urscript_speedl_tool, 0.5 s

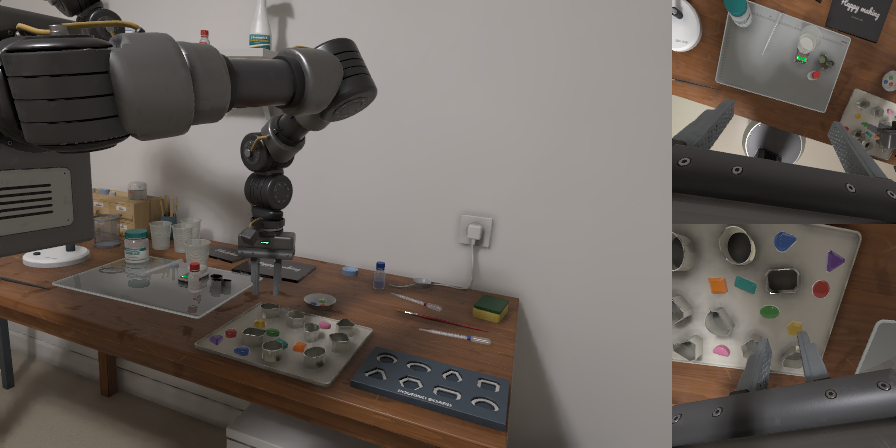R -126 352 895, 0 100 -1, -100 0 3, 31. L -467 49 1026, 7 97 25, 96 0 -28, 110. Base. Camera 1209, 1 22 97, 100 -6 0

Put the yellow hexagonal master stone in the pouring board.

speedl(in_tool([-0.030, 0.020, 0.066, -0.01, 0.00, -0.03]), a=5) # right
rq_move(182) # right
speedl(in_tool([0.000, 0.000, 0.000, 0.00, 0.00, 0.00]), a=5) # left
rq_move(0) # left
set_base([0.000, 0.000, 0.000])
